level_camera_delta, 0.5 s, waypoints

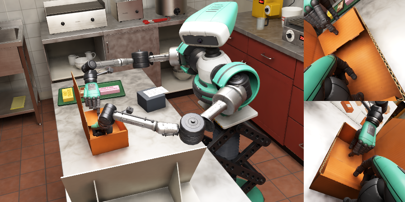R -305 765 1375, 2 99 -12, 18 -12 -98, 32, tips 15 16 124, 15 81 126, 6 44 74, -9 41 66, -21 39 59. L -249 824 1203, -1 100 0, 48 0 -88, 17, tips 14 -24 124, 15 -70 125, 7 -43 75, -10 -40 66, -21 -39 60. Base. Camera 842, -3 47 88, 100 6 0

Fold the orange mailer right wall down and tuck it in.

R496518497514497502483t500508500i500483498m500500497r499500497l500501498 L499521500501500499486t503489498i499503500m500500500r500500500l500500500 B500500500
